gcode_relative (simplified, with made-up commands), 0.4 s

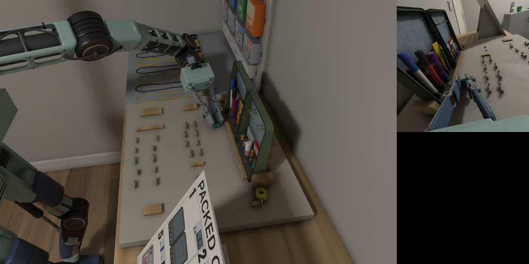R 666 91 53, 21 -89 -41, -97 -23 0, 17. Base. Camera 538 -569 618, 8 73 -68, 99 -15 -4

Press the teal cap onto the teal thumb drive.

G91 G1 X-0.9 Y-0.4 Z6.9 A0.2 B0.7 C0.5 S10.9
